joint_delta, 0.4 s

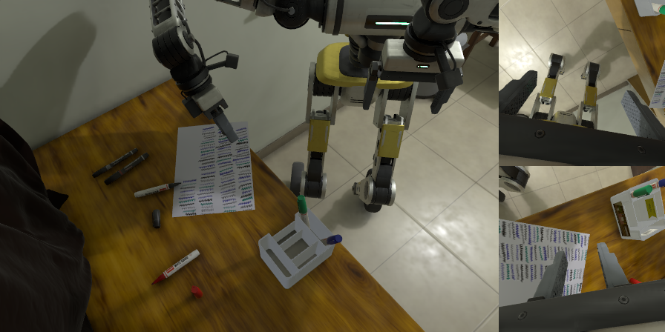R joints 19 107 -15 116 -53 67 -113, 360 -335 194, 20 43 -88, 74 53 43, 40. L joints 119 15 -85 98 -60 98 -94, 341 -1 292, 0 0 -100, 0 -100 0, 110. Torso joints 331. Camera 816 -174 766, -54 -15 -83, -15 99 -7

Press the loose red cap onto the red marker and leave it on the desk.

R442438448464473260743500
